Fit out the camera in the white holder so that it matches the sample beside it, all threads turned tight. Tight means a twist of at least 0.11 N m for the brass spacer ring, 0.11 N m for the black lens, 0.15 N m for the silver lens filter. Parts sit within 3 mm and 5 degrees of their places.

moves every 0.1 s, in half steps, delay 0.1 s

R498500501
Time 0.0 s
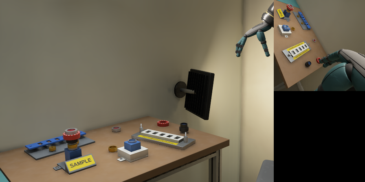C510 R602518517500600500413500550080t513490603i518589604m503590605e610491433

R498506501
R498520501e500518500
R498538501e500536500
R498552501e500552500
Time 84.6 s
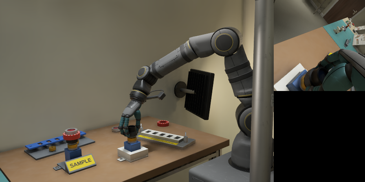C510 R491583503501600500417501444033t513516604i518562606m504561605e574504488

R502498504501594502500
R502498504501578502500
R500498504501566502500
R502500504500558500500
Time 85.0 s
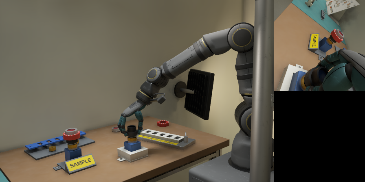C510 R491583503501600500401501489033t513516604i518562606m504561605e583502485

R502498504500554500500
R501500502500552500500
R501500502500550500500
R501500502500550500500
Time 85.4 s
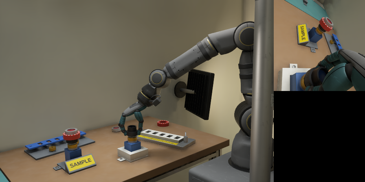C510 R491583503501600500402501518033t513516604i518562606m504561605e586502484

R501500502500552500500
R502500504500552500500
R500498504501554502500
R502498504500558500500
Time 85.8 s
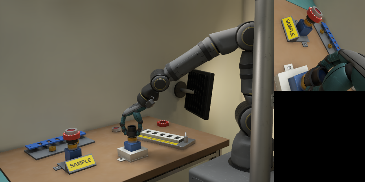C510 R491583503501600500409501541033t513516604i518562606m504561605e586502483

R502498504500566500500
R502500504500578500500
R500500504501596502500
R500500504501614502500
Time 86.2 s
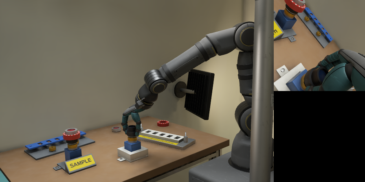C510 R491583503501600499435501576033t513516604i518562606m504561605e581502482

R501500502501626502500e411520491
R501500502502632499500
R503500501502634499500
R503500501502636499500
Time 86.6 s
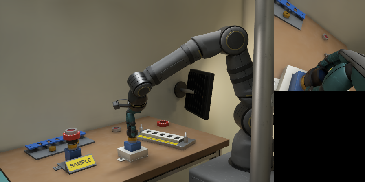C510 R491583503500600499490501600033t513516604i518561606m504561605e571505482

R503500501502638499500
R502500499500636500500
R502500499500632500500
R502500499499610498500t501510498i500493498m500497499
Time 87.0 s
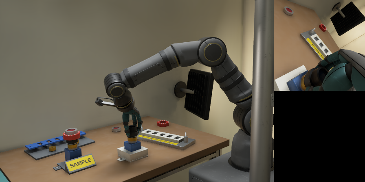C510 R491583503499600500561500579033t513516604i518561606m504561605e555512481

R503498501499576498500t500499500i500499500m500499500
R501498502499542498500i500501500m500501500
R501498502500518500500t500499500i500502500m500502500
Rt500499500i500503500m500503500
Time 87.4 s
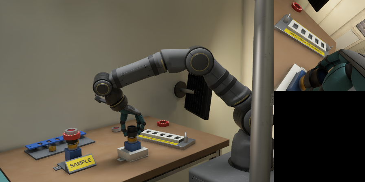C510 R492583503500600500588500547037t512513604i518563606m504562605e546519482

Rt500498500i500503500m500503500
Rt500495500i500506500m500506500
Rt500497500
Rt500499500
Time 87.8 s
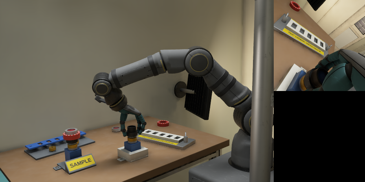C510 R491583503500600500589500546046t512509604i518568606m504568605e546520483

R501498502500494500500i500501500
R501498502500466500500
R501498502500430500500
R501498502500394500500
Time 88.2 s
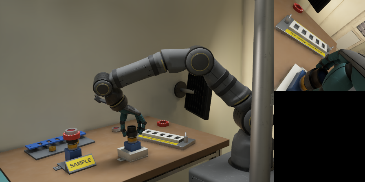C510 R491583503500600500581500559047t512510604i518569606m504569605e548518482

R503498501500372500500
R503498501500360500500
R501498502500356500500
R500498500500354500500
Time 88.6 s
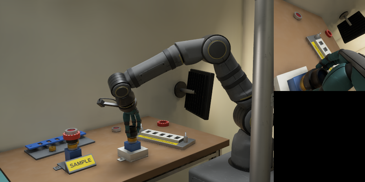C510 R491583503500600500522500598047t512510604i518569606m504569605e562508481

R500500500500352500500
R502500499500354500500
R503500501500356500500
R503498501501370502500
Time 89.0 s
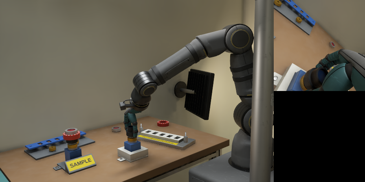C510 R491583503501600499444501583047t512510604i518569606m504569605e579503482

R501498502499384503500
R499496503499402503500
R498496505499414503500
R498496505499422503500
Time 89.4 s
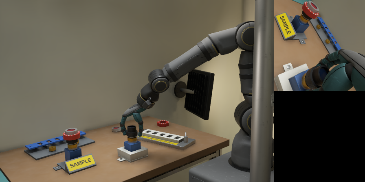C510 R492583503502600499407502537047t512510604i518569606m504569605e586502483

R498496505499426503500
R498496505501422502500
R497498503499414503500
R496496502499396503500
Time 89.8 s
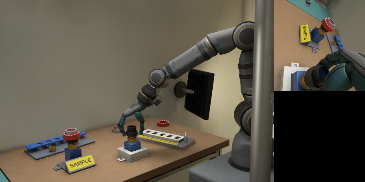C510 R492583503502600500400502496047t512510604i518569606m504569605e584502485

R496496500497380503500
R496496500498366505500
R498496501497358503500
R500498500497354503500
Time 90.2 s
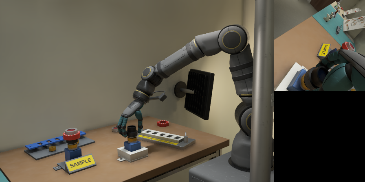C510 R491583503501600501425501434047t512510604i518569606m504569605e572505488

R503500501498352501500e390556533
R503500501498352501500
R503500503499352498500
R503500503499352498500
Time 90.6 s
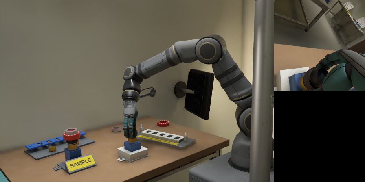C510 R491583503499600501497501400047t512510604i518569606m504569605e555514493

R503500503499354498500t500503500i500497500m500497500
R503500501499360498500t500506500i500495500m500495500
R503500501499374498500e448546486
R500500500499410498500t500504500i500495500m500495500
